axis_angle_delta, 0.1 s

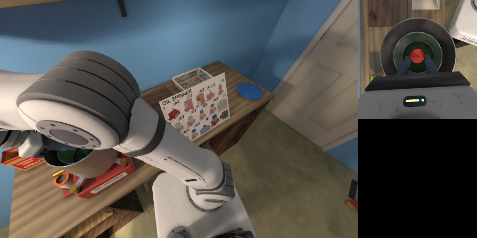R 292 450 275, 20 -44 -88, -91 -42 0, 39. Base. Camera -5 131 689, 59 -14 -80, -24 -97 0

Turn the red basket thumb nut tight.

position: -0.6 0.3 -0.1; rotation: 0.70 -0.69 -0.15 0.3; gripper: 3.9
base: 0.0 0.0 0.0
